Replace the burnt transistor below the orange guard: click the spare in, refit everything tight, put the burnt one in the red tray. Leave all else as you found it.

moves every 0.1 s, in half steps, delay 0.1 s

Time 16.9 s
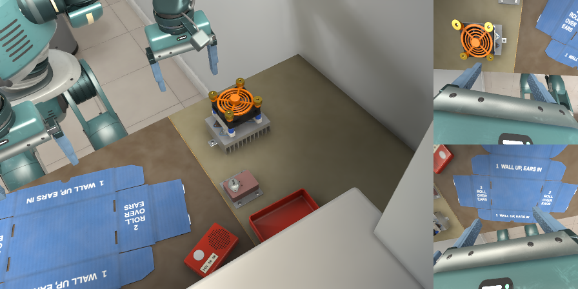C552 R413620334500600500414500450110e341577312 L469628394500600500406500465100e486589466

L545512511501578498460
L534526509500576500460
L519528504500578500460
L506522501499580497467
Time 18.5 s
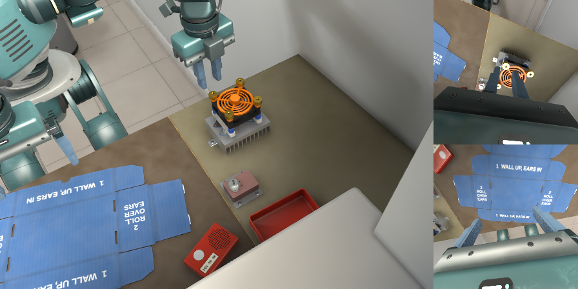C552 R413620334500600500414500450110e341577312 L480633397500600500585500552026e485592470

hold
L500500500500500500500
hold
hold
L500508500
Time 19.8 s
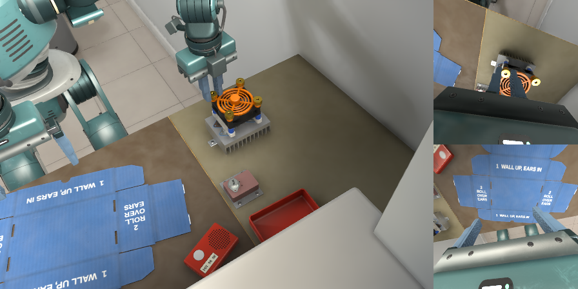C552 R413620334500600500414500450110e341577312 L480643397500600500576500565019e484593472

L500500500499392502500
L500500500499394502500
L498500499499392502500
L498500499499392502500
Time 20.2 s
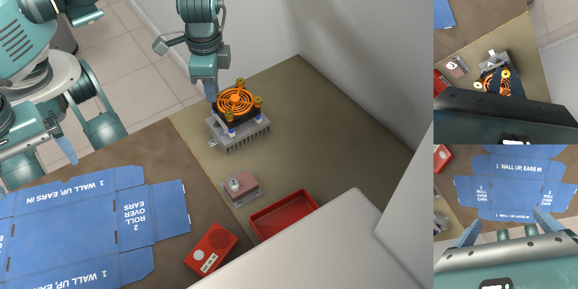C552 R413620334500600500414500450110e341577312 L480643397500600500515500599018e484593472

L498500499499394502500
L498500499499394502500
L499500497499400502500
L499500497499438502500
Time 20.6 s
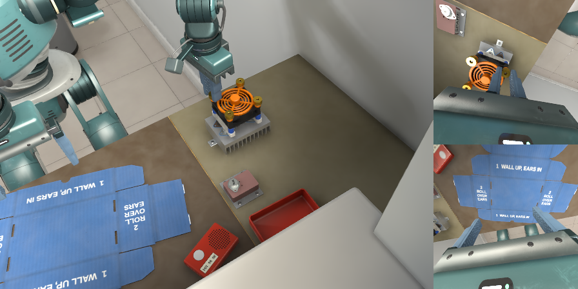C552 R413620335500600500414500450110e341577312 L480643397500600500430500572018e484593472

hold
hold
L499500497500500500500
hold
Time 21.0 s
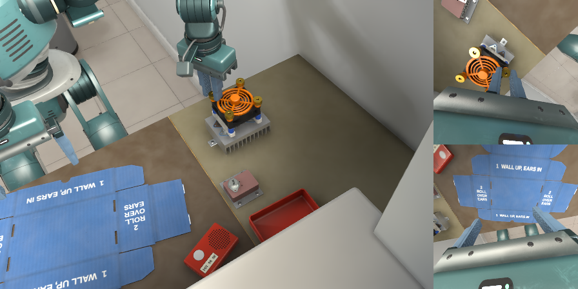C552 R413620335500600500414500450110e341577312 L480643397500600500419500558018e484593471

hold
L499500502499500502510
L500500504499500502507
L501500510500502500500
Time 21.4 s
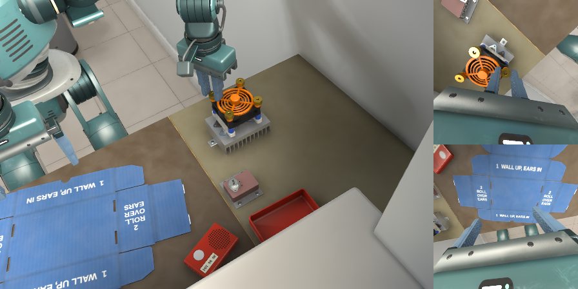C552 R413620334500600500414500450110e341577312 L480643397500600500418500557026e484593472

L501500510
L504500509
L504500512
L503500514
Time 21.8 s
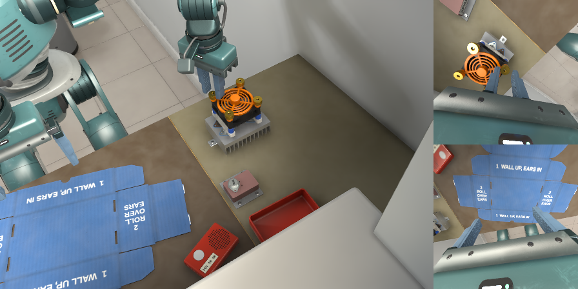C552 R413620334500600500414500450110e341577312 L480643399500600500419500558025e483593474

L500500516
L491500518
L485500517
L478500513
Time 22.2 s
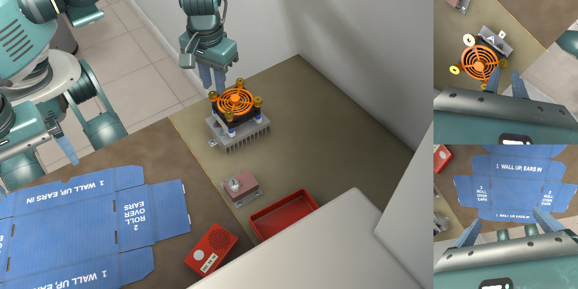C552 R413620335500600500414500450110e341577312 L480643403500600500418500558026e481593477

L479500508
L480500502
L483500494
L478500478
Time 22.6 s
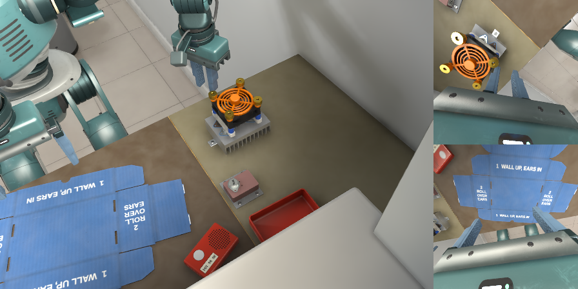C552 R413620335500600500414500450110e341577312 L477643404500600500418500558025e480592479

L475500464
L484500465
L496500476
L509500482
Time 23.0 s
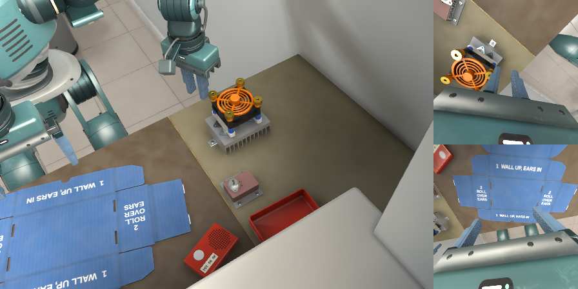C552 R413620334500600500414500450110e341577312 L472643399500600501419499558025e484593473

L516500481
L521500485
L521500492
L522500499
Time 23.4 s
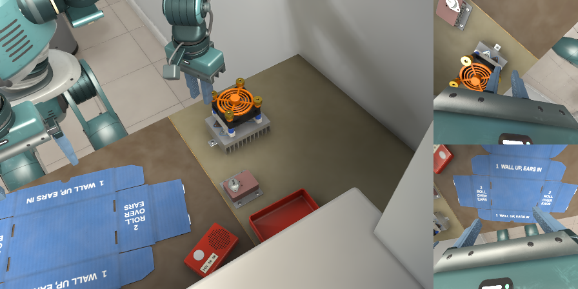C552 R413620334500600500414500450110e341577312 L474643395499600500419499558025e485594469

L521500508
L523500523
L525500536
L517500534
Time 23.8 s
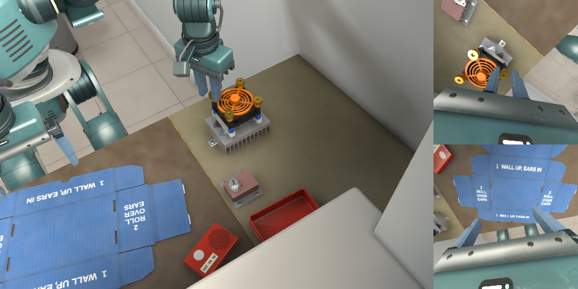C552 R413620334500600500414500450110e341577312 L479643397500600500419500558026e484594471

L504500524
L493500519
L485500517
L478500513
